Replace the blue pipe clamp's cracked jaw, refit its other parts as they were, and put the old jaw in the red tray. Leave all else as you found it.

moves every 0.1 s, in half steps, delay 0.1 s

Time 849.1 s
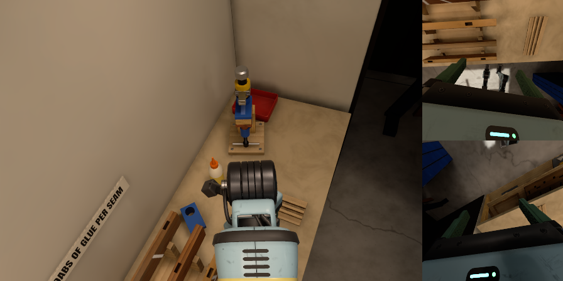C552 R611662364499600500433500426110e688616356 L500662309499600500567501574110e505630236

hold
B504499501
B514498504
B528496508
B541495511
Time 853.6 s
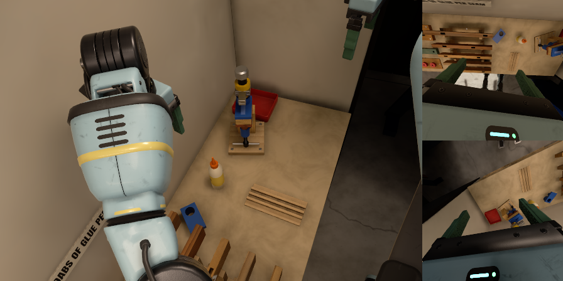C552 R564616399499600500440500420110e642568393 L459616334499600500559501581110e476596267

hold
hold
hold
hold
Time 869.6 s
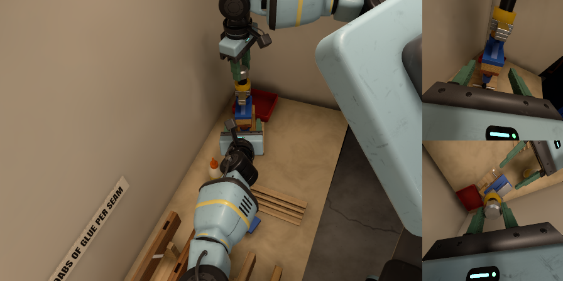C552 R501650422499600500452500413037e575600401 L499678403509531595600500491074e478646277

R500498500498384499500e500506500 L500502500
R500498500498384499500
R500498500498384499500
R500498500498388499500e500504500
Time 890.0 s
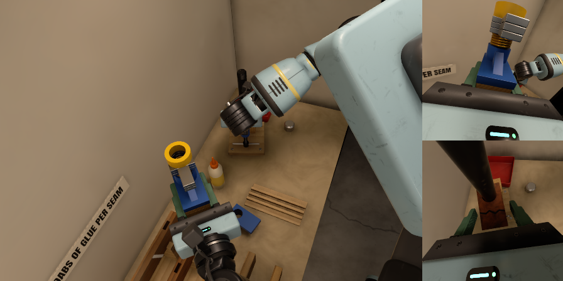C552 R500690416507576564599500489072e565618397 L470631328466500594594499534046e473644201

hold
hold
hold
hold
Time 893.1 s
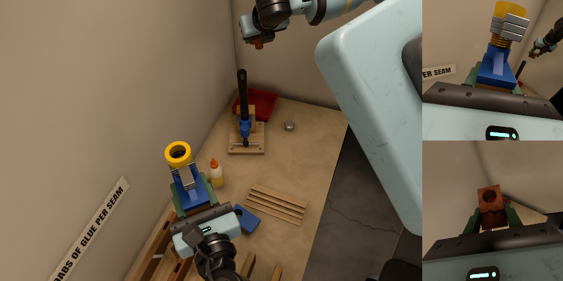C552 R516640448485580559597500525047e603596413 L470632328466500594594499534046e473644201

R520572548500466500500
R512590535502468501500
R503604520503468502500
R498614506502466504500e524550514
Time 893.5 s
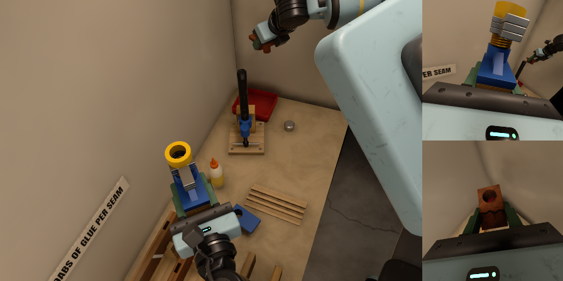C552 R520655458472580554589500546047e611605417 L470631328466500594594499534046e473644201

R493620500502466504500e512550511
R491622496503468502500e504554508
R491622496503468502500e494552505
R491620496502470504500e489548502
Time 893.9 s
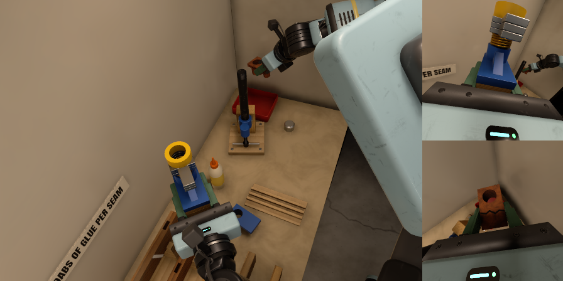C552 R519682459458578547574500567047e614617419 L470631328466500594594499534046e473644201

R491612496500478503500e478550499
R488596499500486503500
R489584502
R489572502500500500500
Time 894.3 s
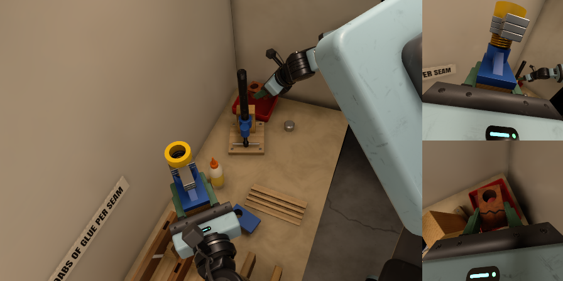C552 R517709459449576539561500579047e608630419 L470631328466500594594499534046e474644201

R490556500
R493538500
R497518500
hold
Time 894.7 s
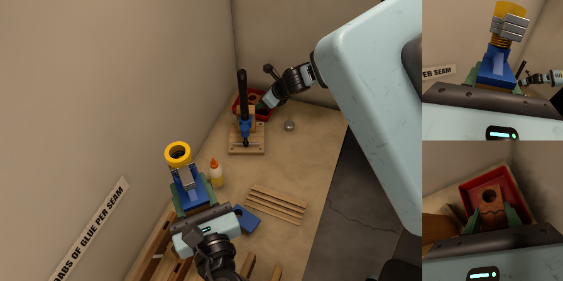C552 R515719460449576540561500579048e604635418 L470631328466500594594499534046e474644201

hold
hold
R501510498498500496514
hold
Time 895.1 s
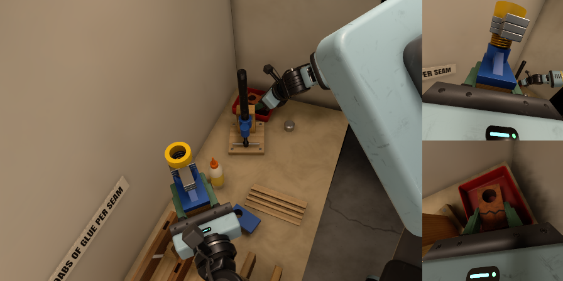C552 R515719460448575540561500579047e604636418 L470631328466500594594499534046e474644201

R501504498
hold
R504494498
R511476495
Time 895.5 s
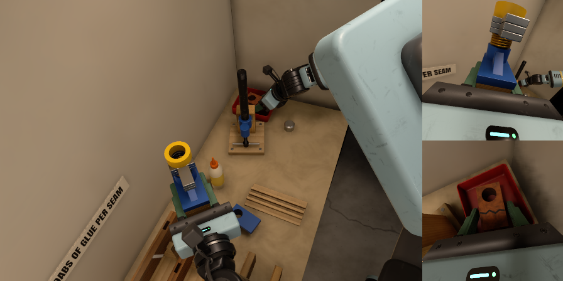C552 R515720460449576539561500579062e604636418 L470631328466500594594499534046e474644201

R519456491
R525444486496504502500
R525446478488512506504
R519464467475524512500
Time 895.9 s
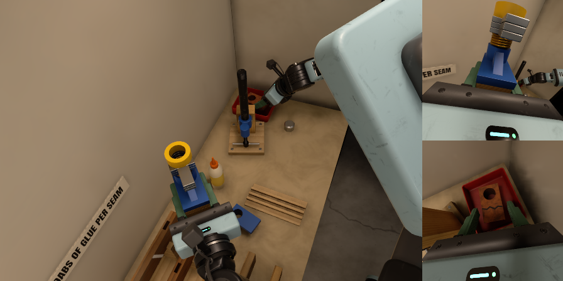C552 R518712458449577539562501579062e610631419 L470631328466500594594499534046e474644201

R512484455463534518505
R507496449453542521500
R505500445451548522504
R503502443449548520500e514508500
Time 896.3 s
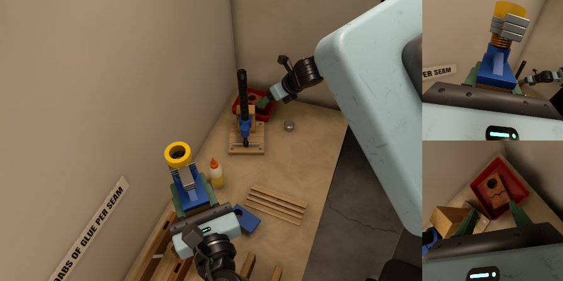C552 R521707447447580530579533552074e619631420 L470631328466500594594499534046e474644201

R503504443447548519504e517508500
R505502445447550519500e517510500
R506502443447550516504e517512500
R503500443446550514500
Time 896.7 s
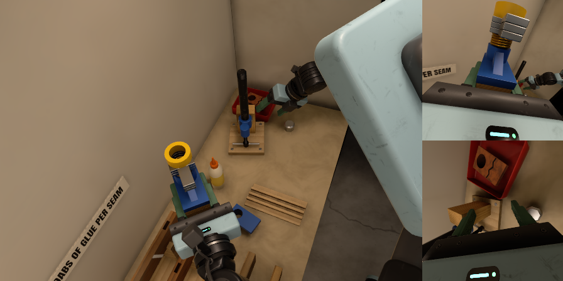C552 R522708436445581520583555509078e622632420 L470631328466500594594499534046e473644201

R504502442446550511503
R503502443445550508500
R505502445447548506504
R505502445445550505500
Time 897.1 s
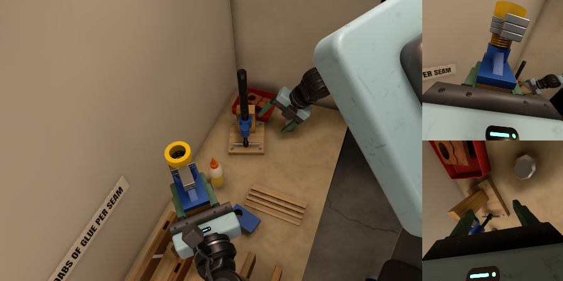C552 R523708423443582508571554455085e625636420 L470631328466500594594499534046e473644201

R505502445444550503504
R504502442446548501500
R504502442444548500504
R503500443443548497500e504506498
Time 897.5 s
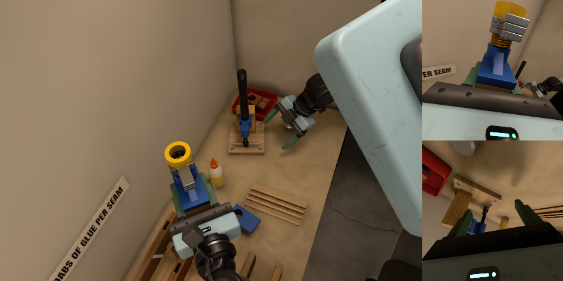C552 R523709411441581496544528415093e627639419 L470631328466500594594499534046e473644201

R502500445443548494504
R497502444444548493500
R494504447444548490503
R485500448443546487500
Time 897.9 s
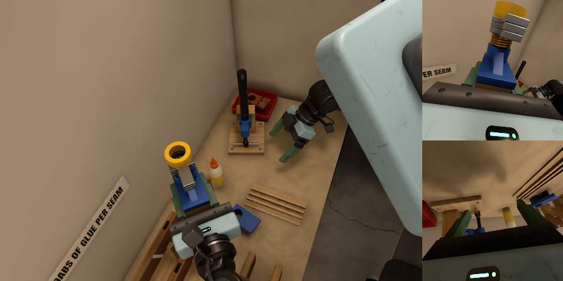C552 R523709397440578483504481402104e627642418 L470631328466500594594499534046e474644201

R481500450444546485504
R477500452445546484500
R476500451444544483500e470514498
R473500452443544480500
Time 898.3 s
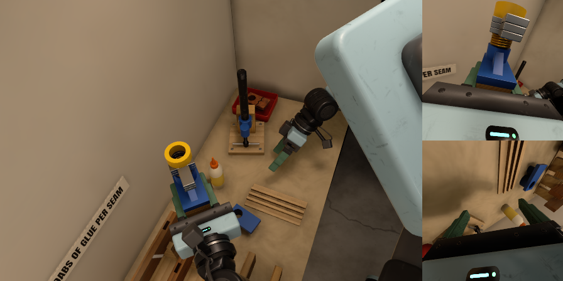C552 R518709386440575471468444424108e622646418 L470631328466500594594499534046e473644201

R472500453446544476500
R472498453445542474500
R474502450444540473500
R475502453446540472500
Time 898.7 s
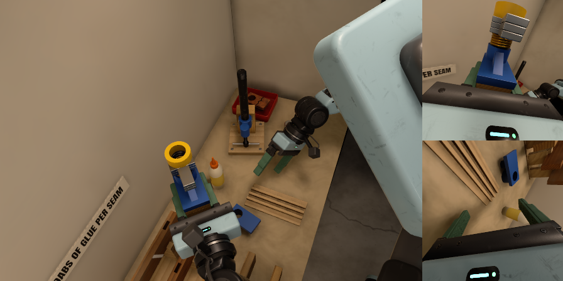C552 R513709377441571461440429462108e616650417 L470631328466500594594499534046e473644201

R475500453446540469500e465514490
R473498452447538468500
R472498453448538466500
R475500453448536463500
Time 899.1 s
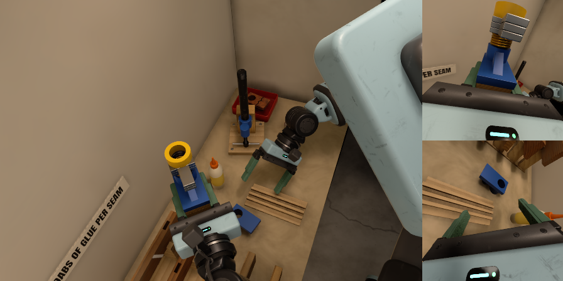C552 R506710366443565450421440512108e608653414 L470631328466500594594499534046e473644201

R473498454448536463500
R475500456450532463500e466514486
R478500458455528466500
R483498469465524473500
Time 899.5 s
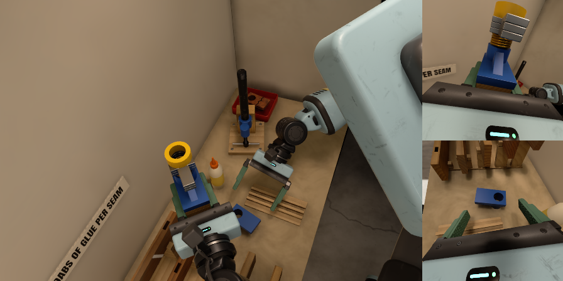C552 R500710355446558439418482555108e599658410 L470631328466500594594499534046e473644201

R488498479477516481500
R494498488487508491500
hold
hold
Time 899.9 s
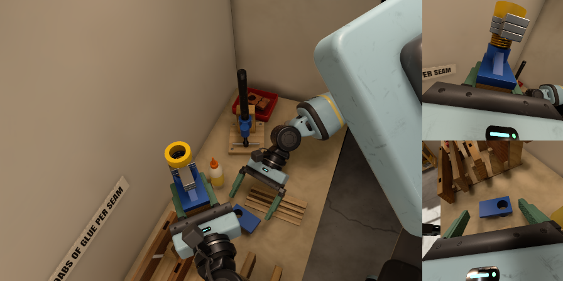C552 R497710351446554436424501565108e597660409 L470631328466500594594499534046e473644201

hold
hold
R497516498
R492532494502502501500
R489536488
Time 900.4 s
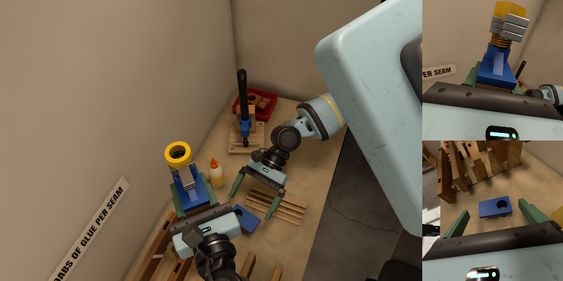C552 R497711351446554436424500565108e597661409 L470631328466500594594499534046e473644201

R486532485500502500500
R482526480
R480522476
R482518477
